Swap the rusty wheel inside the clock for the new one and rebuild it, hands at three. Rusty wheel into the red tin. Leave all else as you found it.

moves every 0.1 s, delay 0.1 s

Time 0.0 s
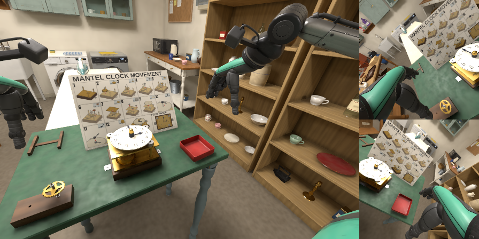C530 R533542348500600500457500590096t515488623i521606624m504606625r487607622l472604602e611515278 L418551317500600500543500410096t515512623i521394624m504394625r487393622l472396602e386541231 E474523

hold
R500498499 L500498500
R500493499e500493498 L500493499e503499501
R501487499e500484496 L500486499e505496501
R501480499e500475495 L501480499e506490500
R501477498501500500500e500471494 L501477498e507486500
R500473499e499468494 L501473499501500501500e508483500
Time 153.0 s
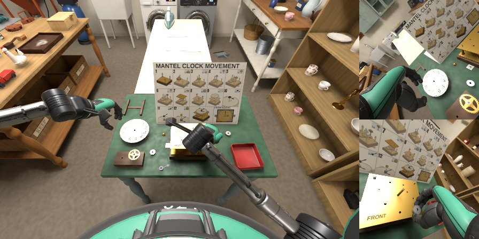C551 R522628320500600500532500595017t516528624i524561625m507560625r490541557l479540552e575599242 L437612334500600500474500403036t515479624i523428625m506428625r490460566l478460560e374539252 E500552

R499499500500445500500t500513497i499494498
R499499499500444500500t500514497i499493498r499501499l500501499
R499499499500444500500t500515496i499492497m499494497r500501499
R499499499500445501500m499493497r500502499
R500499499500445501500
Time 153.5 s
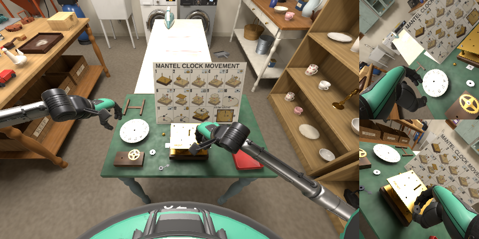C551 R521628319501600500448500585017t515529624i524561625m506561625r490542556l478541551e601583247 L437612334500600500474500403036t515479624i523428625m506428625r490460566l478460560e374539251 E500552

R500499499500445501500
R500499500500445501500
R500499500499445501500
R500499500499445501500
R500499500500444500500
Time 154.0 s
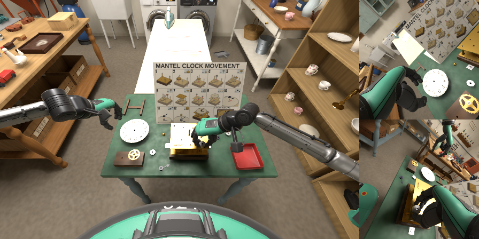C551 R522628320500600501400500507017t515529624i524561625m506561625r490543556l478542551e604573261 L437612334500600500474500403036t515479624i523428625m506428625r490460566l478460560e374539251 E500552

R500499500500444500500
R500499500500445500500
R500499500499445500500
R500499500500444499500
R500499500500444499500
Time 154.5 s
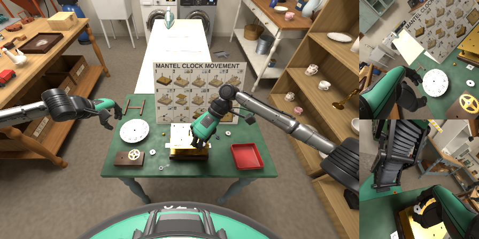C551 R522628319499600501446500416017t515529624i524561625m506561625r490543556l478542551e588572279 L437612334500600500474500403036t515479624i523428625m506428625r490460566l478460560e374539251 E500552

R500499500500445499500e465486530
R499499500500445498500e470473533
R499499500501445498500e475462534
R500499500501456499500t500507498i499496499m500497498e482465526
R500499500500475499500t499500500i500499500m500501500
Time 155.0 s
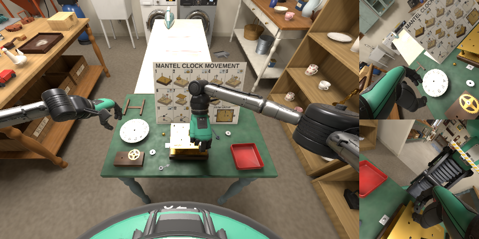C551 R522628319499600501524501403017t516529624i524562625m506560625r490543556l478542551e575559294 L437612334500600500474500403036t515479624i523428625m506428625r490460566l478460560e374539251 E500552

R500499501500504499500t499499500i500501500
R500500501500533500500t499498500i500501500m500502500
R501500500500553500500t500498500i500502500m500502500e529507486
R501500500499560501500t500497500i500502500m500502500
R500500500499561501500t500496500i499506500m500507500r500498503l500499501
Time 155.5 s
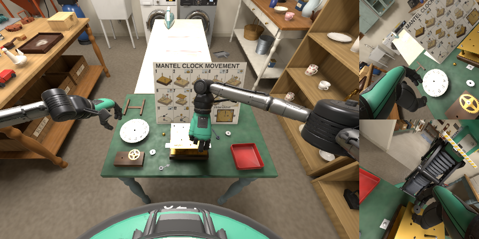C551 R521628320500600501470501405023t516526624i525565626m506564625r490543556l478542551e584560290 L437612334500600500474500403036t515479624i523428625m506428625r490460566l478460560e374539251 E500552

R500500500500561501500t500498500i499505500m500506500r500499503l501498505e545504470
R500499500500561500500t500499500r500498507l500499504
R500499500500561501500r500500504l500499503
R500500499500559501500l500500502
R500500499500555501500r500500502
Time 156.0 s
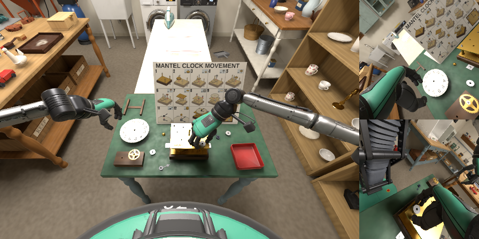C551 R522628320501600500402501479030t515524624i524569626m506569625r490542562l478540556e604561274 L437612334500600500474500403036t515479624i523428625m506428625r490460566l478460560e374539251 E500552

R500500499500552501500m501500500l501500502
R499500499501551501500r500500502e516507470
R498499499501550501500r500500502l500500502e506526464
R499499499501552501500l500500502e495539463
R500500500501554500500r500499501
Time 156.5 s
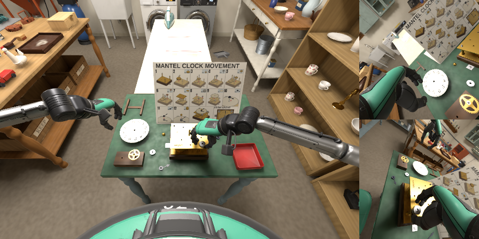C551 R521628319500600499422500563030t515524624i524570626m507569625r490541565l478540559e610568258 L437612334500600500474500403036t515479624i523428625m506428625r490460566l478460560e374539251 E500552

R500500501501557500500r500499501
R500499502501559500500
R500499501501561499500
R499499501501562499500
R499500500500562499500t500505500i500494500m500495500
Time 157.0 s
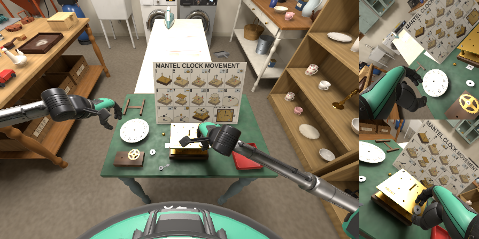C551 R521628320498600500513500599030t515524624i524569626m507569625r490540566l478540559e592588252 L437612334500600500474500403036t515479624i523428625m506428625r490460566l478460560e374539251 E500552

R499500500500562499500
R499499499500549499500t500505500i500494500m500495500
R499499498500526499500t500500499i500493500m500495500
Rt500498500i500494500m500499500
Ri500493499
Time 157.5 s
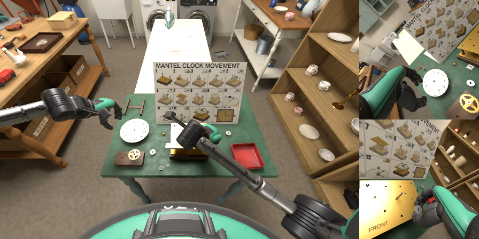C551 R521628320499600501571500570021t515527624i524561626m507564626r490540566l478540559e572597252 L437612334500600500474500403036t515479624i523428625m506428625r490460566l478460560e374539251 E500552

R500500499500487499500t500506499i499497498m499496498e514495502
R499500500500465499500t501512498i499495498m499494498r500500497l501500498
R499500500500447499500t501516496i498493497m499492497
R500499499500440500500r500500497l501500497e563469496
R501499499501439500500t500514496i499493498r500500497
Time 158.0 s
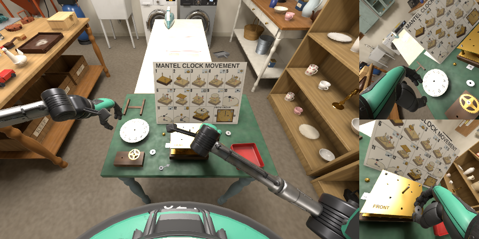C551 R521628320500600500517500598016t516529624i523559625m506562625r490540563l479540557e590590252 L437612335500600500474500403036t515479624i523428625m506428625r490460566l478460560e374539252 E500552

R501499500501438500500l501500498
R500499500500439500500t498514496r500500497l500500498
R500499500500442501500r500500497l500500498
R501499501500445501500e521462520
R501499502500447501500i499495498r500501497l500501498
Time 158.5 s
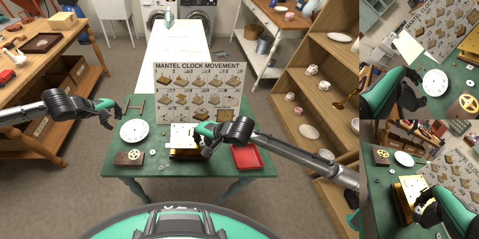C551 R521628319501600500425501566016t516529624i524558625m506562625r490540559l479540554e609571257 L437612335500600500474500403036t515479624i523428625m506428625r490460566l478460560e374539252 E500552

R501498502500448501500
R500499503501447501500
R500499503501445501500t498514496r500501499l500501498
R499498503500443501500
R499498503500441501500
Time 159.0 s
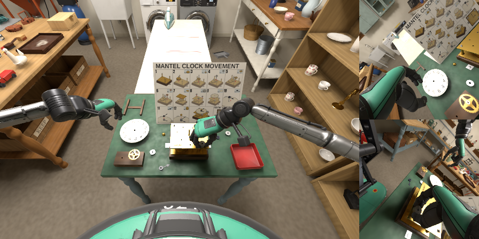C551 R521629319501600501402501480016t517529624i524559625m506562625r490541557l478541551e603567271 L437612335500600500474500403036t515479624i523428625m506428625r490460566l478460560e374539252 E500552

R498499503500439501500t496514496r499501499
R497499503500438500500e456496540
R497498503500438500500e456488539
R496499503501439500500
R496499502501439500500
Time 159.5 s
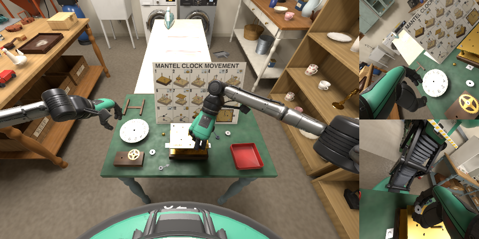C551 R522628320499600501479501402016t517530624i525560625m506563625r490542556l478541551e583564288 L437612335500600500474500403036t515479624i523428625m506428625r490460566l478460560e374539252 E500552

R495499501500439499500e462480526
R495499501500455499500e474477521
R495499501500478500500t495513496i498492498r500501500e487485512
hold
hold
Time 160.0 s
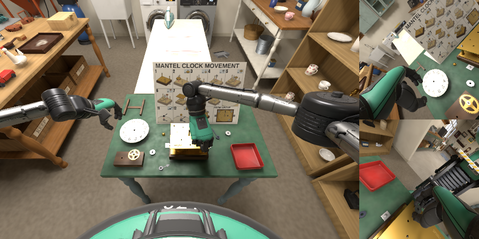C551 R522628320500600500529500404016t517531624i525560626m506563625r490543556l478541551e573557295 L437612334500600500474500403036t515479624i523428625m506428625r490460566l478460560e374539251 E500552

Rt494511496i498491497m500492497
R495499500500499500500t496508498i499494498m500494498
Rt499502500i500499500m500499500
R495499499500505501500t501500500i500501500m500501500
R496500499501526501500t500499500i500502500m500501500
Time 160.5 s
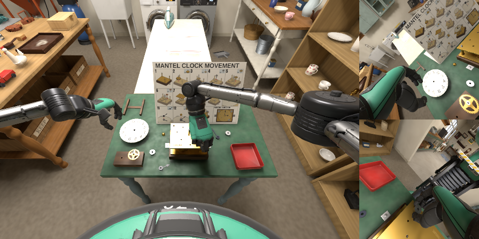C551 R522628320500600500528500404018t517530625i525562626m506565626r490543556l478541551e573557295 L437612334500600500474500403036t515479624i523428625m506428625r490460566l478460560e374539251 E500552

R497500499500547501500t500498500i499502500m500502500
R498499500500559501500t499498500m500503500e536508481
R500499500500561501500t499494500i499506499m500505500r500499502l500499501
R501500500500561501500t499494500i499507499r500500504l501497503
R501500500500561501500t499495500i499506499m500502500r500499504l501498505e546502467
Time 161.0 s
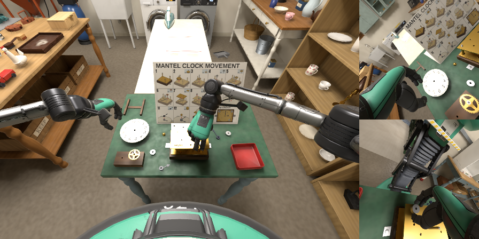C551 R521628320501600501438501421030t516524625i524568626m506569626r490542558l478540552e591561285 L437612334500600500474500403036t515479624i523428625m506428625r490460566l478460560e374539251 E500552

R501499500500561501500t499500500i499501500r500497504
R501499500500560501500r500497504
R500500499500556502500r500499504l500501503
R500500500501552502500t500501500r500501503l500500504
R499499499501550501500r500500502l500500502e518502472
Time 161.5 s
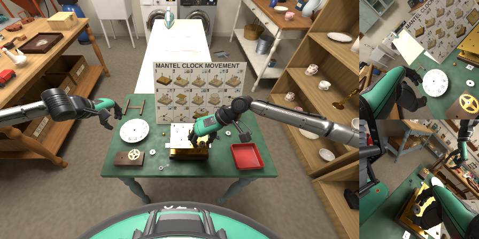C551 R521628320500600500401500510031t515524625i523569626m506570626r490540564l478540558e608560270 L437612334500600500474500403036t515479624i523428625m506428625r490460566l478460560e374539251 E500552

R499499499501550501500r500500502l500500501e509520467
R499499499501552501500l501500501e498536463
R501501500501554500500
R501499501501556500500
R500499502501558500500
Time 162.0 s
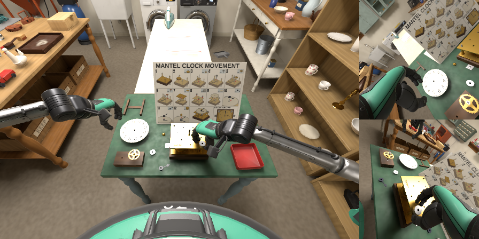C551 R521628320499600499447500585031t515524625i523569626m506570626r490540566l479539560e607574255 L437612334500600500474500403036t515479624i523428625m506428625r490460566l478460560e374539252 E500552

R500499501501560499500
R500499501500562499500
R500499500500562499500t500505500i500495500m500495500
R499500500500561499500t500506500i500494500m500494500
R499500499500554498500i500494500m500494500
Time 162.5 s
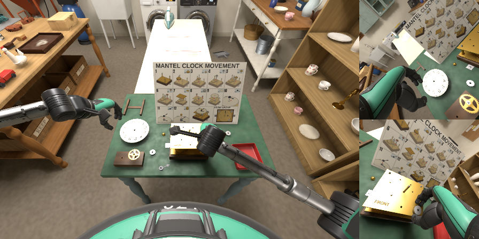C551 R521628320498600500547501588024t515527625i523566626m506566626r490540566l479539560e582593253 L437612334500600500474500403036t515479624i523428625m506428625r490460566l478460560e374539251 E500552

R499499499500533498500t500501500i500494500m500494500
R500499499500513498500i500494500m500499500
Ri500494500m500499499
R500500499500493500500t500503499i500498499m500496498
R500500500500471500500t500509498i499497498m500494498r500500498l500500498e532490498
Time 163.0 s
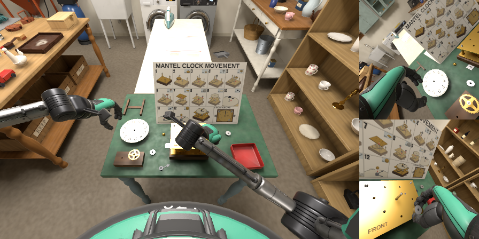C551 R521628320499600501569500572019t515528625i524560626m506564626r490540566l479539560e573596253 L437612334500600500474500403036t515479624i523428625m506428625r490460566l478460560e374539251 E500552

R500500500500451499500t501512497i499495498m500493498r500500497
R500499499500441499500t500513497i499495498l501500497
R501499499500439500500t500514496i499495498m500494497r500500497l501500497e561463498
R501499500500439500500t500515496i499494498m500493497r500500497
R501499500500440501500r500500497l500500498
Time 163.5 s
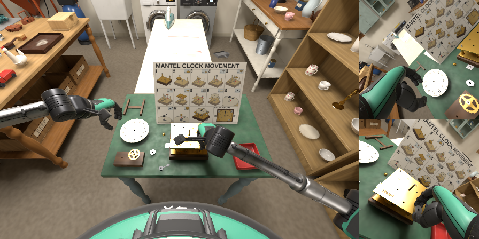C551 R521628320501600500481500598016t516529624i524560625m506562625r490540562l479539556e600582253 L437612334500600500474500403036t515479624i523428625m506428625r490460566l478460560e374539252 E500552

R500499500500442501500r500500497l500500498
R501499501501444501500t499515496l500500498
R500499501501446501500r500501497l500501498e515462526
R500499501500447501500e507460535
R500499502500449501500e497470536
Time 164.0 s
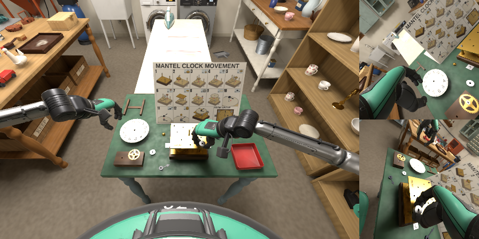C551 R521628319501600500408501540016t516529625i524559625m506562625r490541558l479540553e610563263 L437612335500600500474500403036t515479624i523428625m506428625r490460566l478460560e374539252 E500552

R500499503500450501500r500501498l500501498
R500499502500448501500
R499499502500444500500
R499499502500441500500t497515495r499501499l500501499
R498499502500439500500
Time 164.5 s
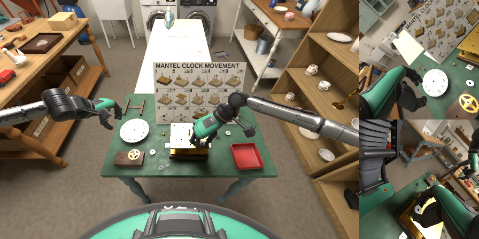C551 R522628319500600501413501451016t517529625i524559625m506562625r490542556l478541551e599562278 L437612335500600500474500403036t515479624i523428625m506428625r490460566l478460560e374539252 E500552

R498499502500438500500e454497536
R497499502500438500500
R497499501500438499500
R496499501500439499500e458491523
R496499501500445499500t498510498i499496499m500495499r500501500e466490518
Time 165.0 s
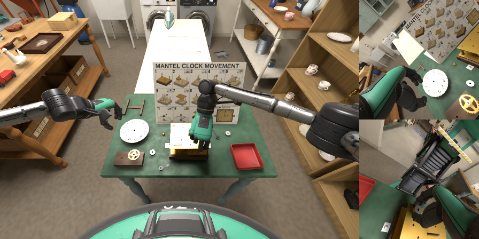C551 R522628320499600501500501400016t517530624i524560625m507562625r490542556l478542551e578560292 L437612334500600500474500403036t515479624i523428625m506428625r490460566l478460560e374539251 E500552

R496499500500465499500t499502500i500499500m500499500r500501500
R496499499500492500500t500499500i500501500m500501500r500499500
R497499499500524500500t499498500r500499500
R498500500500548500500t499498499i499501499m500502499
R499500500500559500500t499498499i499501499m500503499e535507481
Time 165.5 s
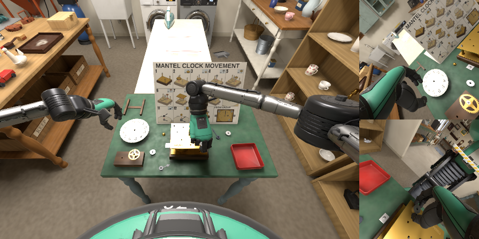C551 R521628319500600501497501400022t517527625i525563626m507564625r490542556l478542550e579560292 L437612334500600500474500403036t515479624i523428625m506428625r490460566l478460560e374539251 E500552

R500499501500561501500t500495500i499507500m500506500r500499502l500499501
R500499501500561501500t499496500i499507499r500499504l501498505
R501500500500561501500t499498500i500505500r500499507l500498504
R501500499500561501500t499501500i500501500l501498506e544498465
R500499499500560501500r500499504
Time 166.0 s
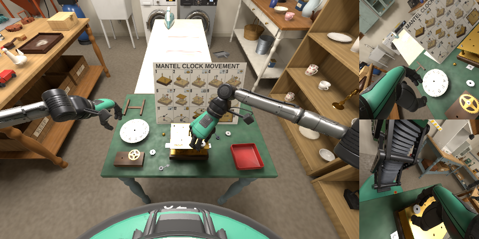C551 R521628320501600500407501464031t516524624i524570625m507570625r490540563l478539556e599562278 L437612334500600500474500403036t515479624i523428625m506428625r490460566l478460560e374539251 E500552

R500499499500556501500r500500502l501499504
R500499500501552502500r500500502
R499500500501550501500r500500502e518505471
R498500499500550501500e508523466
R499500499500552501500r500500501e497538462
